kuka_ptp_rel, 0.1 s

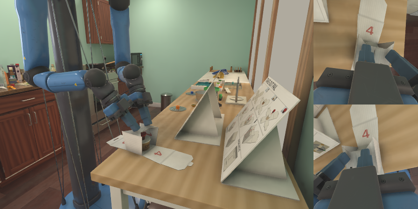R joints -7 -17 114 16 -64 10, 439 -115 104, 50 31 -81, 0 -93 -36, 0. L joints -40 -5 103 -10 -68 46, 440 -40 100, 50 -20 -84, 1 -97 24, 0. Torso joints 837. Base. Camera 870 -608 376, -54 80 -27, 83 56 -2

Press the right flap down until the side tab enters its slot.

R: PTP_REL {A1 0.30, A2 -0.47, A3 2.82, A4 -0.12, A5 -2.33, A6 0.37}
R: GRIP(0.4)
L: PTP_REL {A1 -0.24, A2 -0.25, A3 2.77, A4 0.04, A5 -2.50, A6 -0.24}
L: GRIP(4.4)
